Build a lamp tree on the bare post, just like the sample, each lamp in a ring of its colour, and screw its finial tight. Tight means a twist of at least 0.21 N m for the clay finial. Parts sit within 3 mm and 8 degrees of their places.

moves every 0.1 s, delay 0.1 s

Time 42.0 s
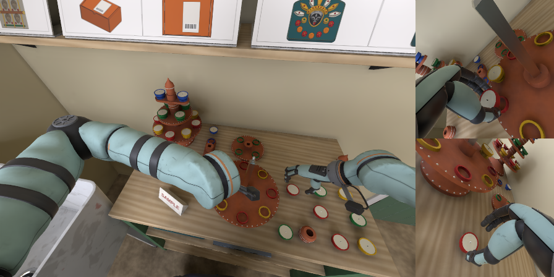C548 R568619307500600500427500568049t512508604i518570605m503570605e631569235 L505603305500600500494500400032t513483604i518440605m503439605e432560304

L501506497
L500506498
L499505499
L499504499
L499503499
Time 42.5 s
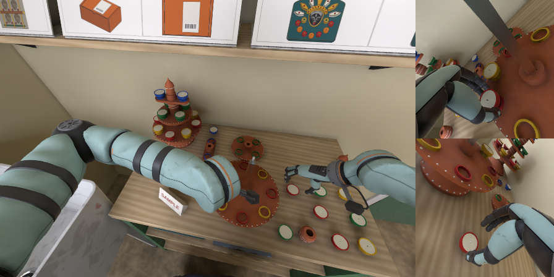C548 R568619307500600500427500568049t512508604i518570605m503570605e631569235 L505606305500600500494500400032t513483604i518440605m503439605e432562303

L499501499
hold
hold
Lt501492499i499506499m501503499
Lt500497500i500502500m500501500
Lt500501500i500499500m500499500
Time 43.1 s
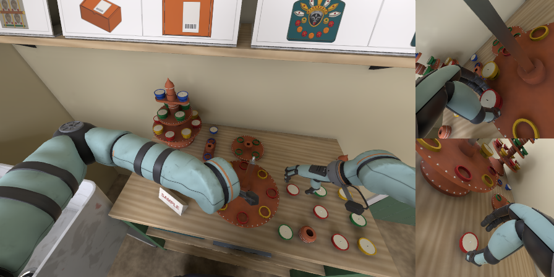C548 R568619307500600500427500568049t512508604i518570605m503570605e631569235 L505607305500600500494500400032t513484604i518440605m503439605e432563303

Lt500501500i500499500m500498500
Lt500501500i500498500m500498500
Lt500502500i500497500m500497500
Lt500505500i500493500m500494500
Lt500506500i500493500m500494500
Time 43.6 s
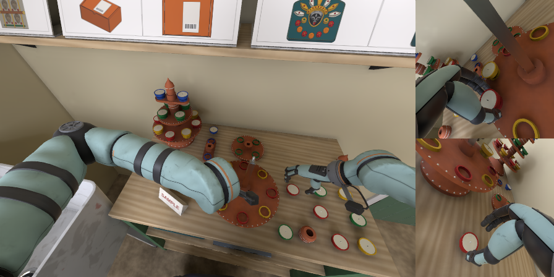C548 R568619307500600500427500568049t512508604i518570605m503570605e631569235 L505607305500600500494500400038t513486604i518436606m503435605e432563303

Lt500504500
hold
L499498499t500501500
L496492500
L490485503
L477482508e475495497
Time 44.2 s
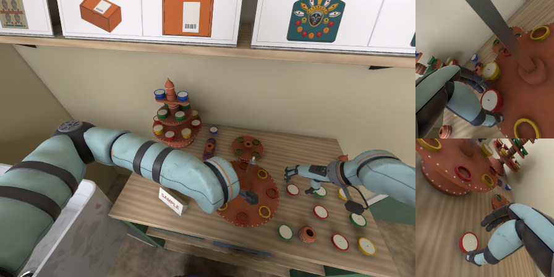C548 R568619307500600500427500568049t512508604i518570605m503570605e631569235 L504606305500600500494500400048t513491604i518430606m503430605e431562303

L463483513e459499492
L454487517e449502485
L450491519e446504478
L448495519e447505473
L448497519e448505469
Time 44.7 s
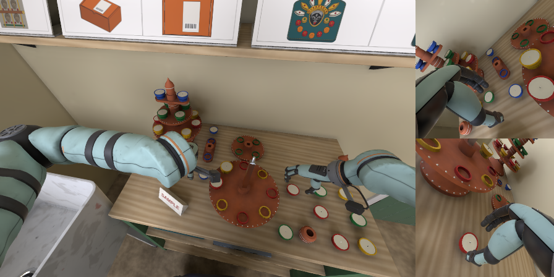C548 R568619307500600500427500568049t512508604i518570605m503570605e631569235 L485599313500600500494500400049t513491604i518430606m503430605e409561297

L449499520
L449500520
L448502520
L449503519
L451504518501499500500
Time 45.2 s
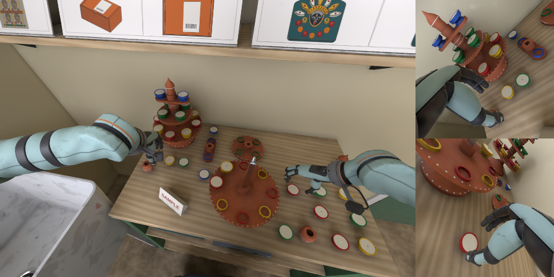C548 R568619307500600500427500568049t512508604i518570605m503570605e631569235 L456599325500600499494499400049t513491604i518430606m503430605e383560278

L454505518
L464505514
L475503509
L487501504
hold
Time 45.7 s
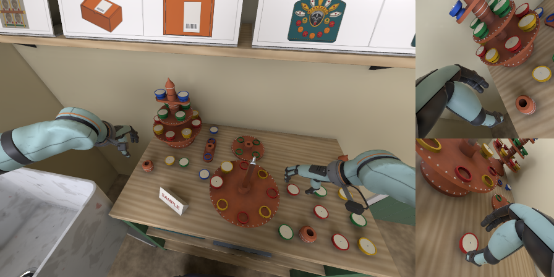C548 R569619307500600500427500568049t512508604i518570605m503570605e631569235 L435602333500600500495500400049t513491604i518430606m503430605e374556264

L499499499
hold
R500500499t500501500
R500509499i500499500m500499500
R500518499
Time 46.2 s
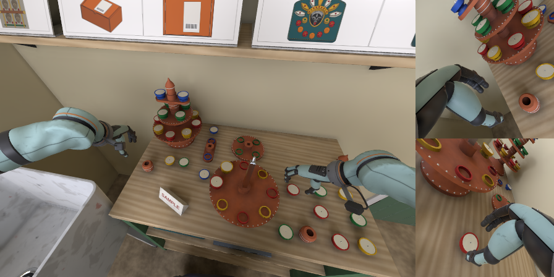C548 R569620307500600500427500568049t512509604i518570605m503570605e631569235 L434602334500600500495500400049t513491604i518430606m503430605e373556264

R500518499
R500513499
R500506499
R500501499
hold
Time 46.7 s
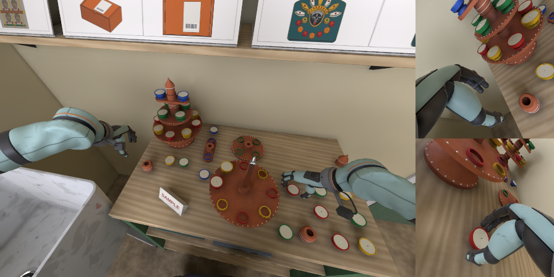C548 R569628307500600500427500568047t512509604i518569605m503569605e630574234 L434602334500600500495500400049t513491604i518430606m503430605e373556264

hold
Rt500506500i500494500m500494500
Rt500511500i500490500m500490500
Rt500504500i500498500m500499500
Ri500499500m500499500
Rt500501500i500498500m500498500
Rt501507499i500493499m500495499
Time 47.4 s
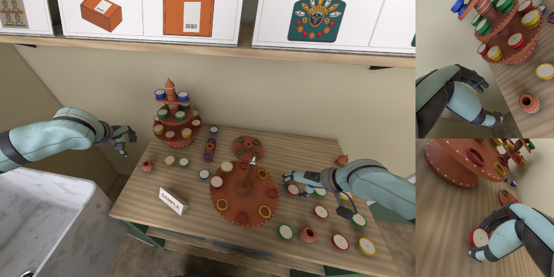C548 R569628307500600500427500568037t512515605i518564606m503564606e630574234 L434602334500600500495500400049t513491604i518430606m503430605e373556264

Rt501511498i500492498m500495498
Rt501512498i500493499m500496499
R498493499i500493499m501495499
R496483500
R492472502
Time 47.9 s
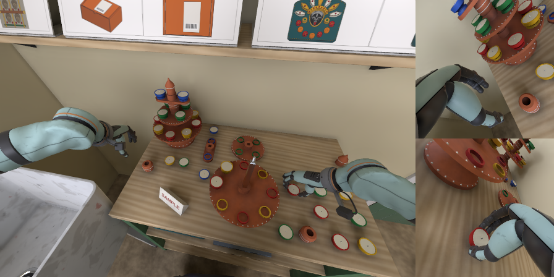C548 R568627307500600500427500568032t513516604i518560605m503561605e630574235 L434602334500600500495500400049t513491604i518430606m503430605e373556264

R484463504m500496499
R476460507
R468462510
R461468512
R456475513
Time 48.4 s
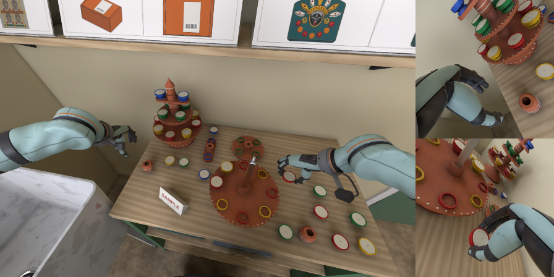C548 R558609311501600500427500568032t513516604i518560605m504561605e628568246 L434602334500600500495500400049t513491604i518430606m503430605e373556264

R453482514
R452489514e467513544
R458495512e468514536
R469500508
R482504505501501501500 L501498499
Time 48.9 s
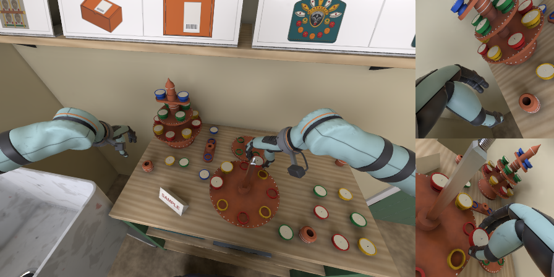C548 R533601319501600499427501568032t513516604i518560605m504561605e614573269 L434603334500600500495500400049t513491604i518430606m503430605e374556264

R492504502
R498503500
hold
hold
hold
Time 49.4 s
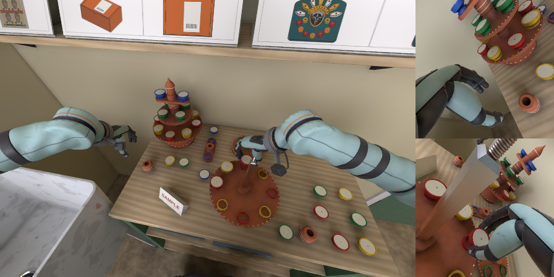C548 R528603321500600500428500569032t513516604i518560605m504561605e609575272 L434602334500600500495500400049t513491604i518430606m503430605e373556264

hold
hold
R501499498
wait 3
R499501500
R498505500
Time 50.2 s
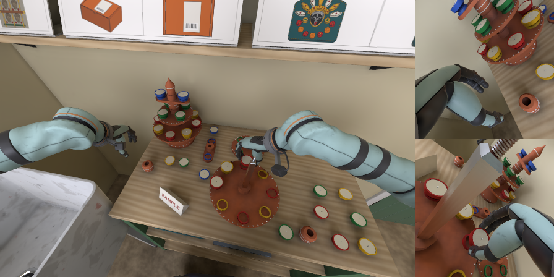C548 R528603320500600500428500569032t513516604i518560605m504561605e610575272 L434602334500600500495500400049t513491604i518430606m503430605e374556264

R499506499
R500505499
R501504499
R501503499
R500501499
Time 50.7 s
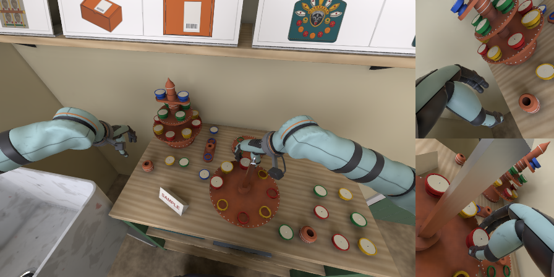C548 R528607321500600500428500569032t513516604i518560605m504561605e609577271 L434602334500600500495500400049t513491604i518430606m503430605e374556264

hold
hold
Rt500509499i499495499m500497500
Rt500503500i500498500m500499500
Rt500499500i500501500m500501500
R501499499t500499500i500501500
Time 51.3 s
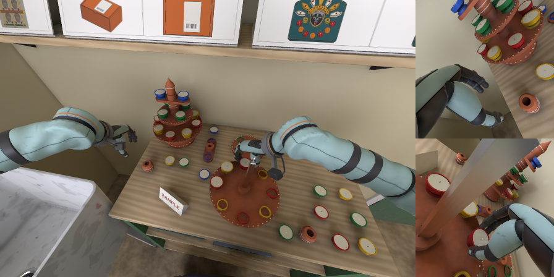C548 R528607321500600500428500569033t513516605i518560605m503561606e609578271 L434602334500600500495500400049t513491604i518430606m503430605e374556264

Rt500498500i500502500m500502500
Rt500498500i500502500m500503500
Rt500495500i500507500m500506500
Rt500495500i500508500m500506500
hold
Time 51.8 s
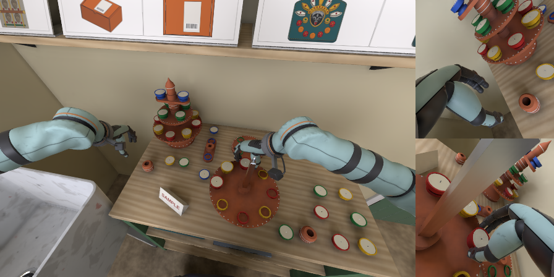C548 R528607321500600500428500569040t513512605i518564606m503566606e609578271 L434602334500600500495500400049t513491604i518430606m503430605e374556264

hold
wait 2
R500498499
R503493498500499500500
R507488497500497500500
R518486495500495500500
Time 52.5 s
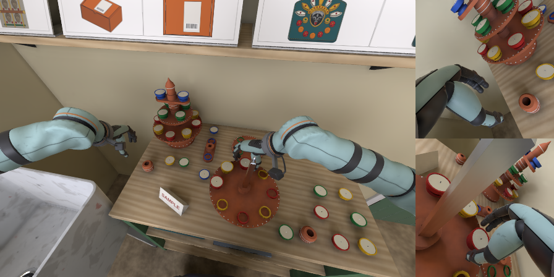C548 R528606321500600500427500569048t512509605i518570606m503570606e609577271 L434602334500600500495500400049t513491604i518430606m503430605e374556264

R531486493500493500500
R541490490500491500500
R547493489499489500500
R550496489499488500500e524490465
R551499489500488500500
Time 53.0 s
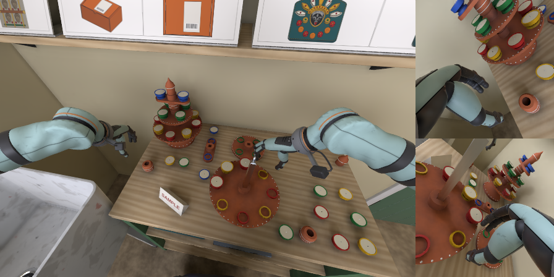C548 R545601317500600500418500557049t512509605i518570606m503570606e621569259 L434602334500600500495500400049t513491604i518430606m503430605e373556264

R551502489500488500500
R551504489499488499500
R550506489499488499500
R550508489499488500500
R549510489499488500500
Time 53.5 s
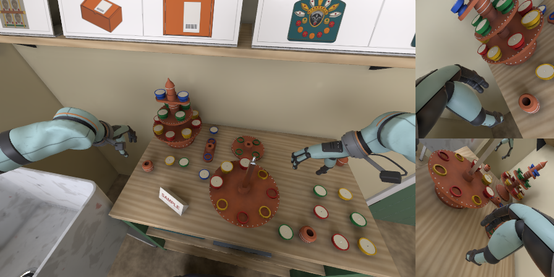C548 R570602312500600501408500539049t512509605i518570606m503570606e631564241 L434602334500600500495500400049t513491604i518430606m503430605e373556264

R549513489500488499500
R548516489500489499500
R545519489499490499500
R539521490499491499500
R533522492500492499500
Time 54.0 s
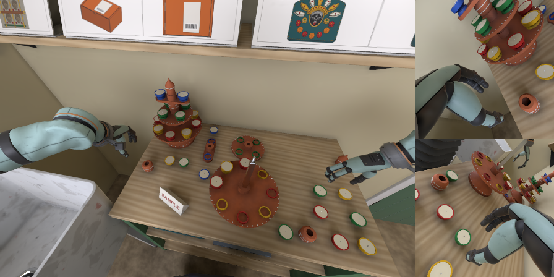C548 R599611306499600500401499516049t512509605i518570606m503570606e632563233 L434602334500600500495500400049t513491604i518430606m503430605e373556264

R522518494500494499500
R512512496499496499500
R505506497
R501501498500499499500
hold
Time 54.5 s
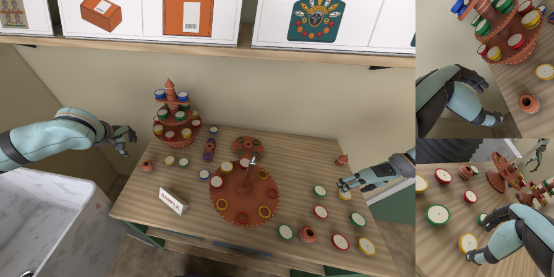C548 R610619303499600500400499506049t512509605i518570606m503570606e632567233 L434602334500600500495500400049t513491604i518430606m503430605e373556264

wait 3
R499499499
hold
R499498499
hold
hold
R499509500t500501500i500499500
R499520500
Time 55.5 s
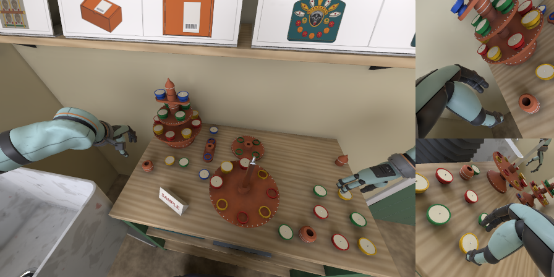C548 R610619303500600500400500506049t512509605i518570606m503570606e632567233 L434602334500600500495500400049t513491604i518430606m503430605e373556264

R500519500
R500513499
R499506499
hold
hold
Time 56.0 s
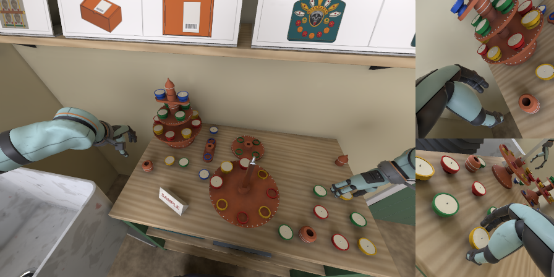C548 R610628304500600500400500506047t512510605i518570606m503570606e630573234 L434602334500600500495500400049t513491604i518430606m503430605e373556264

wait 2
Rt500505500i500495500m500494500
Rt500510500i500489500m500489500
Rt500504500i499498500m500499500
Ri500498500m500498500
Rt500501499i500497499m500498499
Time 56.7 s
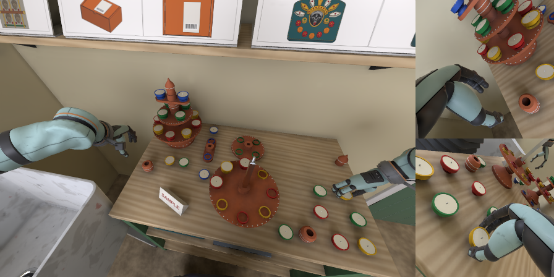C548 R610628304500600500400500506035t513515605i518563606m503563606e630573234 L434602334500600500495500400049t513491604i518430606m503430605e373556264

Rt501506499i500493499m500495499
Rt501510499i499492499m500495499
Rt501512498i499492499
R498493499t500510498i500494499m500496499
R495484499t500508498i500495499
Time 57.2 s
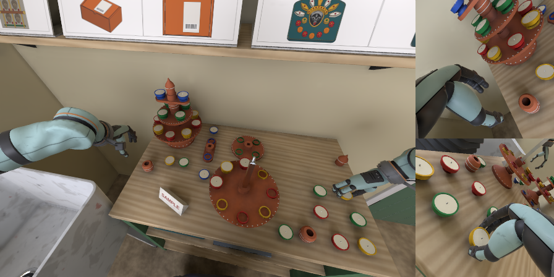C548 R610628304500600500400500506032t513516605i517561605m503561605e630573234 L434602334500600500495500400049t513491604i518430606m503430605e373556264

R488474500t500508499
R478466502
R468464503
R462466504
R457470504t500510498i500494499
